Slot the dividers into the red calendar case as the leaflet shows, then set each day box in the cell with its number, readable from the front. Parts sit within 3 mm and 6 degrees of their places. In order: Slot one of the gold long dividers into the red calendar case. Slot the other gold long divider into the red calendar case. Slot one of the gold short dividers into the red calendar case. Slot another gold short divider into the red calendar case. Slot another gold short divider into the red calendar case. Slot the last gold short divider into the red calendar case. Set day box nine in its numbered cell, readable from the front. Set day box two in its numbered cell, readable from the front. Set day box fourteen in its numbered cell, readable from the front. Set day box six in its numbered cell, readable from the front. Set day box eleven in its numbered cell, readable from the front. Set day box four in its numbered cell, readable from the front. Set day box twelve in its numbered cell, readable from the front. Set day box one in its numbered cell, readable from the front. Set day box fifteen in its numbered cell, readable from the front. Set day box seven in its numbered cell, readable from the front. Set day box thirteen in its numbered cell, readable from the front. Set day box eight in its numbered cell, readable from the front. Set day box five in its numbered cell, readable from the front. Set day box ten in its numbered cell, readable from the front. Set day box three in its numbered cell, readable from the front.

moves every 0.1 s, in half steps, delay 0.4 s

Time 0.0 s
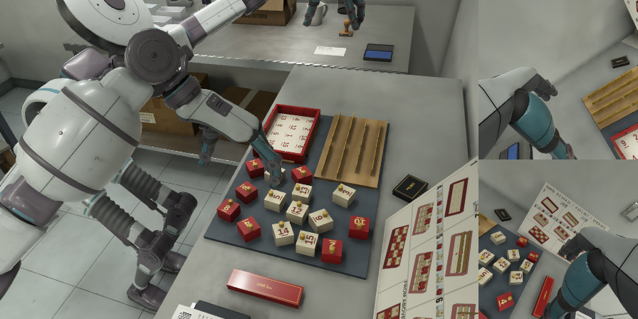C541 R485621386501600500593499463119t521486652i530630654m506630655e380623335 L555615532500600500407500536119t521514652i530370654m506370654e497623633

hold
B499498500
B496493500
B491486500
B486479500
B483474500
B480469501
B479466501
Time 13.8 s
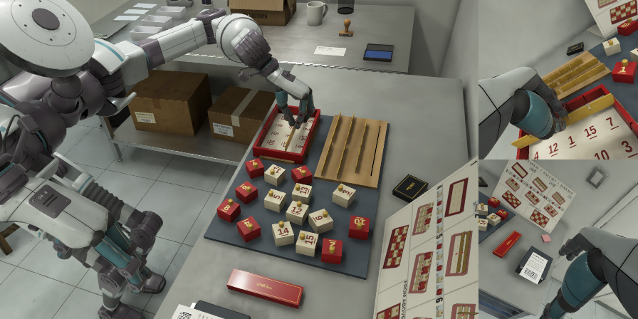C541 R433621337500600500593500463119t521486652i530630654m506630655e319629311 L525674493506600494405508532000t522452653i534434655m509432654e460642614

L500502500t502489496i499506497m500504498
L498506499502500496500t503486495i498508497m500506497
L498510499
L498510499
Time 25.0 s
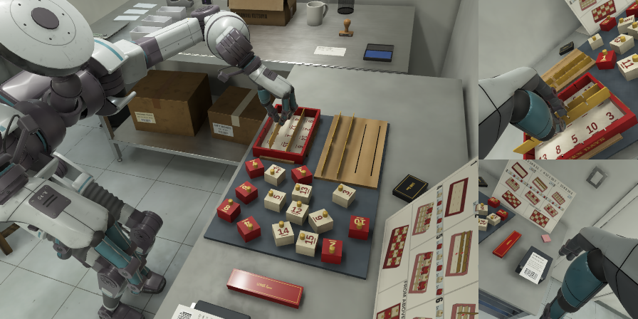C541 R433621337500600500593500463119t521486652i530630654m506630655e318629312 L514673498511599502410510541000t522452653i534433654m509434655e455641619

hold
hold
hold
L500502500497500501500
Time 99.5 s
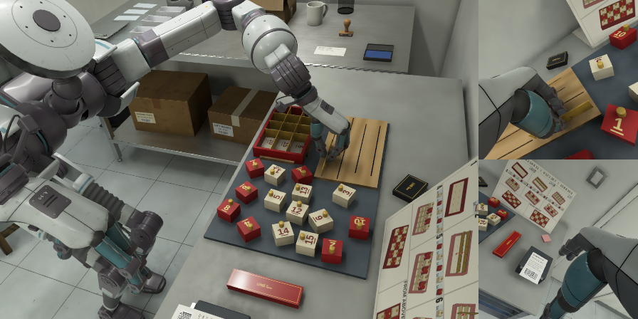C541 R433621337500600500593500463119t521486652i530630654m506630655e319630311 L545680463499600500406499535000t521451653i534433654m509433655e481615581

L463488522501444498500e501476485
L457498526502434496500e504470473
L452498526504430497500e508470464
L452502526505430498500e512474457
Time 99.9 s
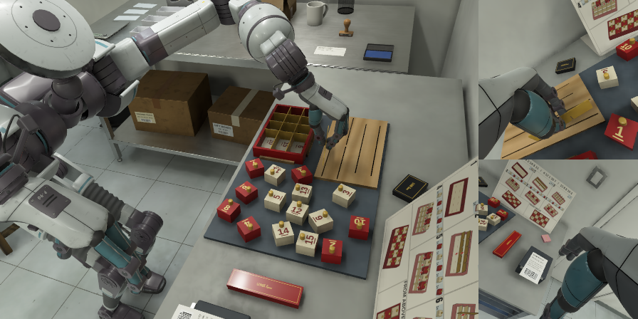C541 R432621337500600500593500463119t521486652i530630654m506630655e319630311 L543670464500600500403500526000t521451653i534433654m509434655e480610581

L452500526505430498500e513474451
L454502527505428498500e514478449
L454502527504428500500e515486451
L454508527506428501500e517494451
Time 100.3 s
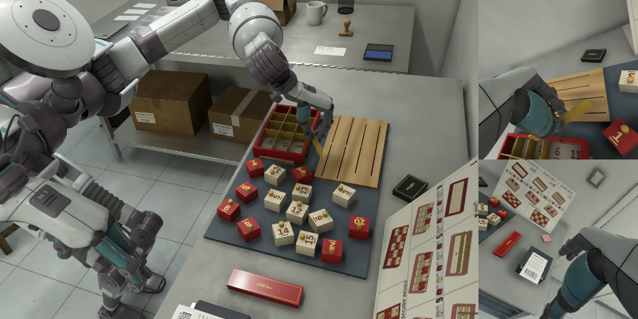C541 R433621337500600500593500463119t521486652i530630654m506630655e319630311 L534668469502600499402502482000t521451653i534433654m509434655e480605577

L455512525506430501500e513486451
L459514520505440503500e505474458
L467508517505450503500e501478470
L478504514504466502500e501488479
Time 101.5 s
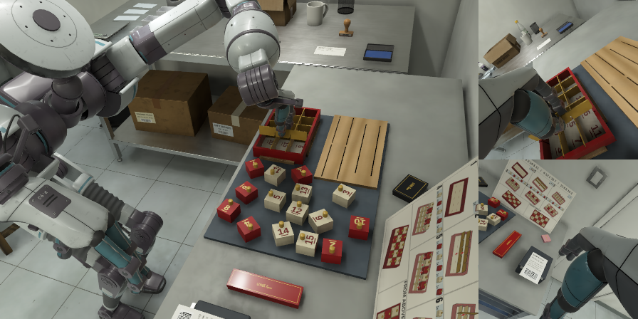C541 R433621337500600500593500463119t521486652i530630654m506630655e319630311 L514671480501600506465506406000t521451653i534433654m509434655e484598560

L499510502502504501500
L500510500502504501500
L500506500501502503500e498492495
L500504500502502505500e495482491
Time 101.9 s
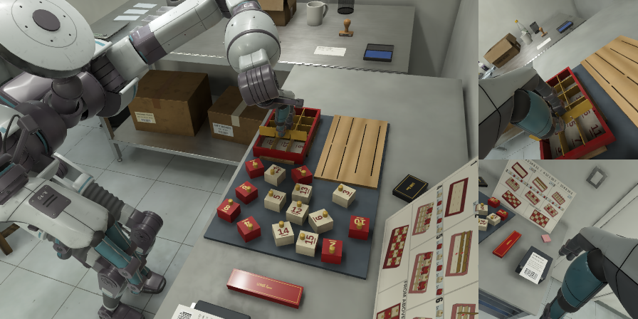C541 R433621337500600500593500463119t521486652i530630654m506630655e319630311 L514671481501600506465506407000t521451653i534433654m509434656e484598560

L501500498e495482491
L499502497501504503500e495482493
L500502496501506503500e496486494
L500500496502506501500
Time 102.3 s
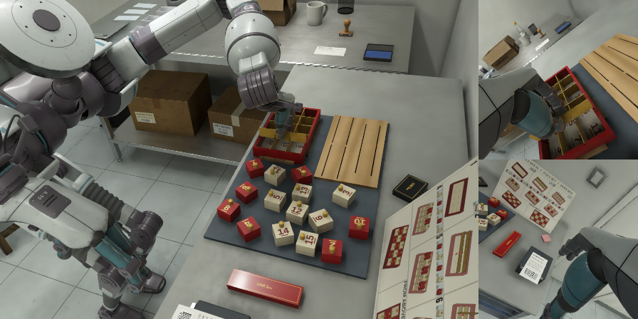C541 R433621337500600500593500463119t521486652i530630654m506630655e319630311 L514673481500600507463506407000t521451653i534433654m509434656e484598560

L500500496500506500500
L499502497
L500504500498498499500
L499504502497490496500t500492498i499504499m500504498
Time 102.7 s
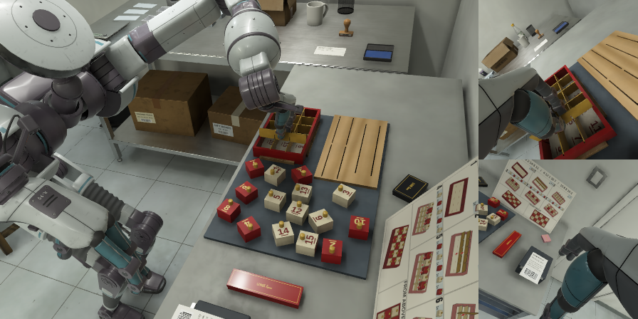C541 R433621337500600500593500463119t521486652i530630654m506630655e319630311 L514673480497600508460506408000t521451653i534432655m509434656e483594558

L499504502
L500502500501496498500
L500500500
hold
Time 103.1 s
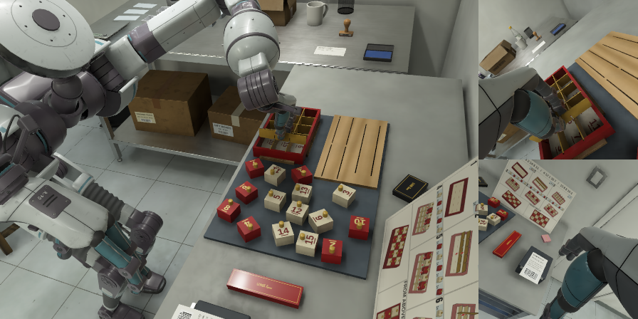C541 R433621337500600500593500463119t521486652i530630654m506630655e319630311 L514674480498600508459506409000t521451653i534432655m509434655e483594558

hold
L499500502499502497500
L499502502499504493500
L498502504499506493500
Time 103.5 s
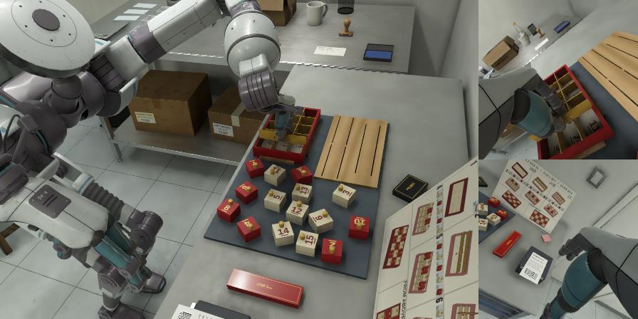C541 R433621337500600500593500463119t521486652i530630654m506630655e319630311 L514674480499600508462507408000t521452654i534432655m510434655e483594557

L499502502500506496500
L501502503499504497500
L501502503499504497500
L501500503499504497500
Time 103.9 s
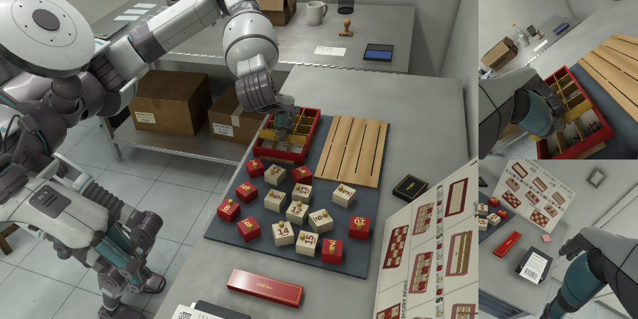C541 R433621337500600500593500463119t521486652i530630654m506630655e319630311 L514674480502600507461507408000t521452654i534433655m510434655e483594558

L499500502499504497500
L497502501499500497500
L498504499499496497500
L499504497499494497500
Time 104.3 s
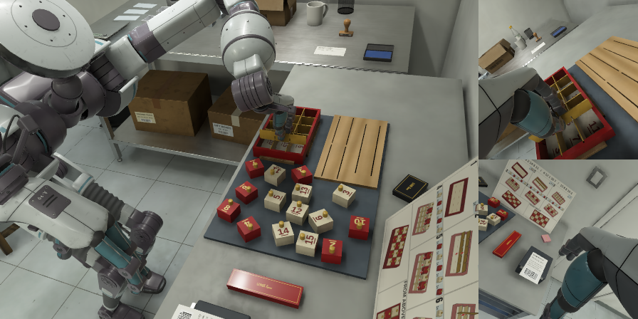C541 R433621337500600500593500463119t521486652i530630654m506630655e319630311 L514674481505600507458508410000t521452654i534432655m510434655e483594560

hold
L500500500500500500500
hold
Lt500491497i499505498m499505498
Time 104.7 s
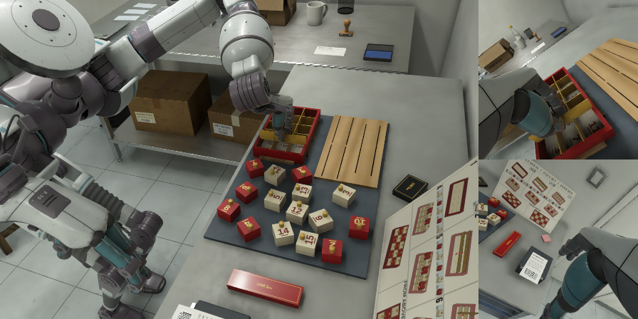C541 R433621337500600500593500463119t521486652i530630654m506630655e319630311 L514675481507600506459508409000t521451654i534432655m510434655e483595560

L500504500502500501500t501486495i498507497m499507496
L501508498505500503500t501485495
L501510498
L498510499
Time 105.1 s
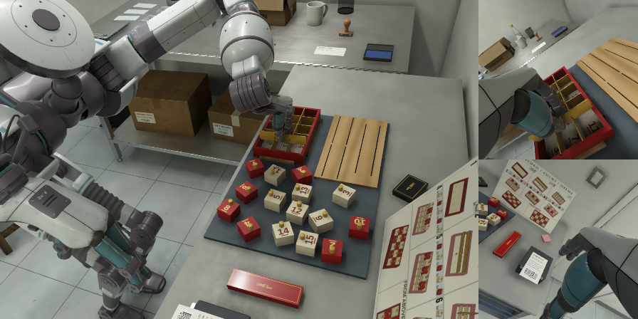C541 R433621337500600500593500463119t521486652i530630654m506630655e319630311 L514675481507600506459508409000t521451654i534433655m510434655e483595560

L498512499
L500512500
L500512500
L500510500e499496497
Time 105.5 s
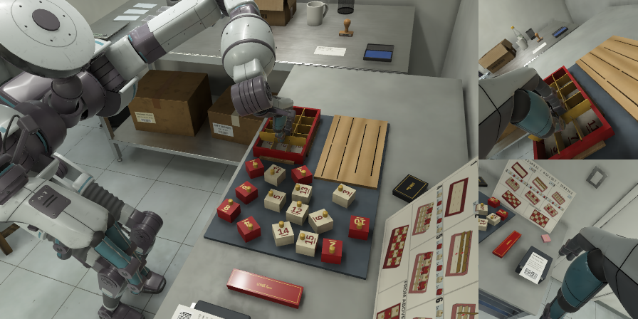C541 R433622337500600500593500463119t521486652i530630654m506630655e319630311 L514677480505600508459510409000t521451653i533433654m510434655e483595558

L500510500e499496497
L500510500
L499512502
L499510502
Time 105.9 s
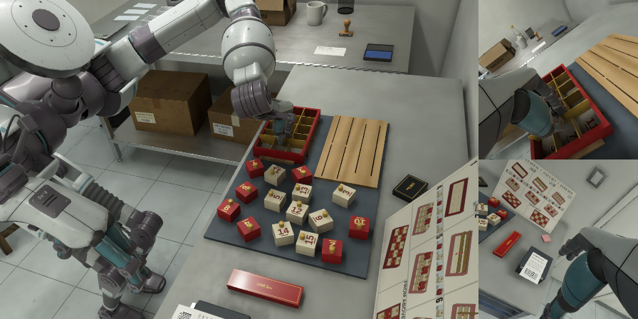C541 R433621337500600500593500463119t521486652i530630654m506630655e319630311 L514679480505600508459510409000t521451653i533433654m510434655e484596558

L500508500
L500504500
hold
hold
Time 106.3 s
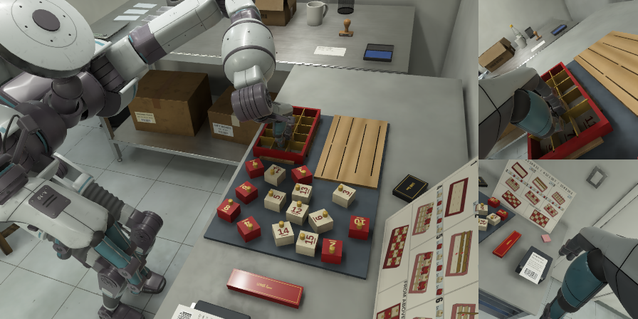C541 R433621337500600500593500463119t521486652i530630654m506630655e319630311 L514681481506600508459510409000t521451653i533433654m510434655e484596557

Lt501488496i499506498m499506497
Lt500496499i500502499m500502499
Lt500501500i500499500m500499500
hold
Lt500501500i500499500m500499500
Li500499500
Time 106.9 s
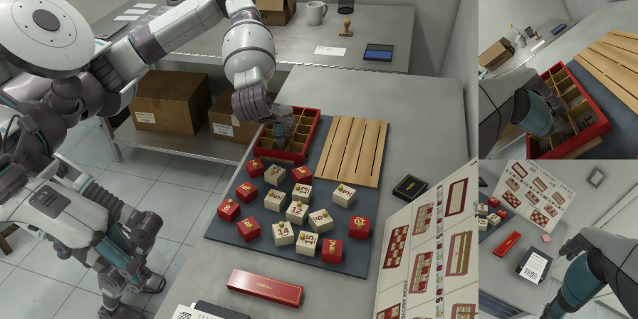C541 R433621337500600500593500463119t521486652i530630654m506630655e319630311 L514682481506600508459510409000t521452654i534432654m510434655e484597557

Lt500502500i500497500m500497500
Lt500506500i500493500m500493500
Lt500507499i500490500m499492499
Lt500505500i500491500m499495500
Lt500502500i500493500
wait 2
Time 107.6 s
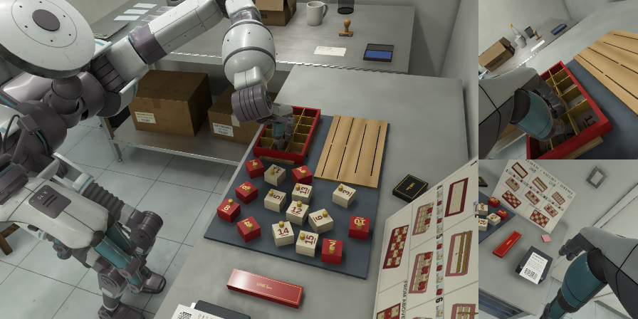C541 R433621337500600500593500463119t521486652i530630654m506630655e319630311 L514682481506600508459510409008t521456654i533427654m510428655e484597557

L500494500i501499501
L500484500i501500501
L501464498i501502501
L502446496500502500500
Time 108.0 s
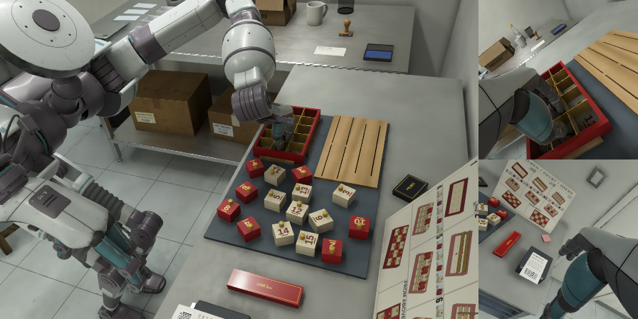C541 R433621337500600500593500463119t521486652i530630654m506630655e319630311 L514682481506600508459510409017t521460654i533420654m509424655e484597557

L506446483500510500500i500503500
L508460464499520502500i499504500e494476486
L515482436499536502500e500480469
L523494411497550501500e506490461
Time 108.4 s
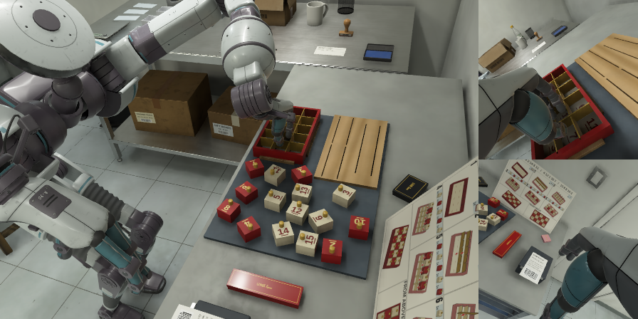C541 R433621337500600500593500463119t521486652i530630654m506630655e319630311 L514677480505600508459510409017t521460654i534420655m509424655e484596558

L527500393496560503500e509498458
L529500385496566503500e509502458
L531500381496568503500e510506460
L529500381494568504500e511512463
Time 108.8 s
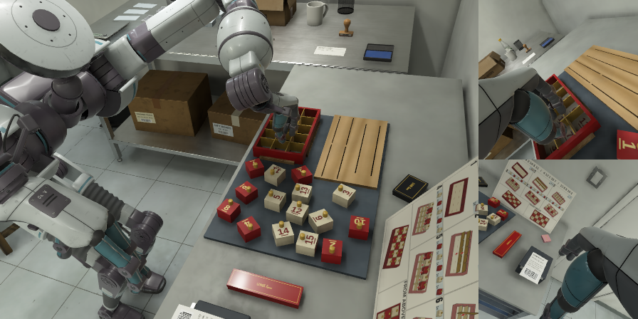C541 R432621337500600500593500463119t521486652i530630654m506630655e319630311 L516670471506600507442509419015t521460653i533424655m509424655e482591555

L531498380494568504500e520536472
L531500380494568504500e525552472
L532504382496568505500
L531506386496566503500
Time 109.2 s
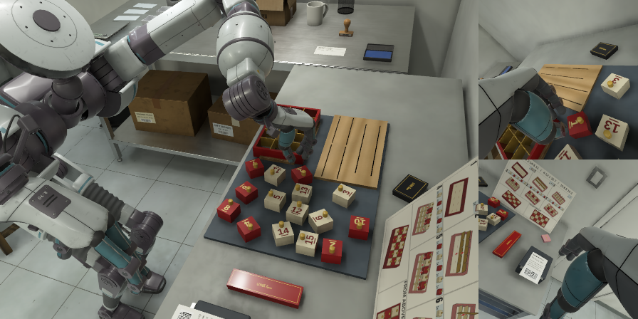C541 R433621337500600500593500463119t521486652i530630654m506630655e319630311 L523670443504600503409505459015t521460653i533425655m509424655e485592543

L526508399495558502500e513530464
L520514417495546502500e511530468
L514512447496530500500e508522479
L509508473497516501500e504514491
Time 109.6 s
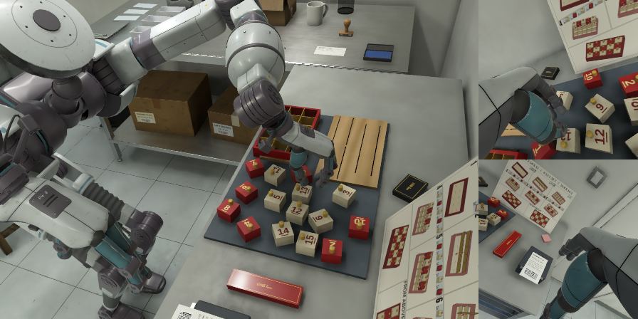C541 R433622337500600500593500463119t521486652i530630654m506630655e319630311 L528670421501600502400501501015t521460653i533425655m509424655e488599537

L504500491e502506501
L501500498497502501500e500500504
L500500500e500500504
L500500500498500499500
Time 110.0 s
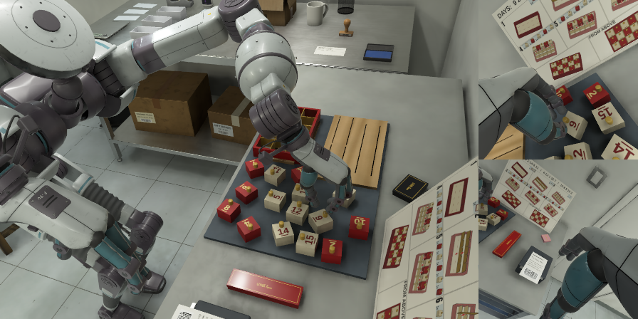C541 R433622337500600500593500463119t521486652i530630654m506630655e319630311 L532672406499600501404499529015t521460653i533425655m509424655e491604529

hold
L500502500
L500506500
L500514500
